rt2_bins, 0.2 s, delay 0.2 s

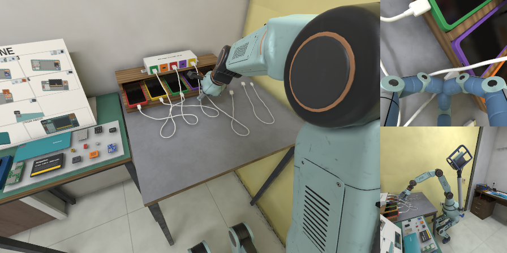R 622 -103 41, 58 1 -81, 41 -87 28, 0, tips 0 -8 133, 5 4 131, -7 6 132. Base. Head -22 47. Camera 96 180 466, 63 -26 -73, -38 -92 0

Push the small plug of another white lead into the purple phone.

0 131 128 128 129 128 128 255 128 128 128 128 128 128 128 128 128 128 128 128 128 128
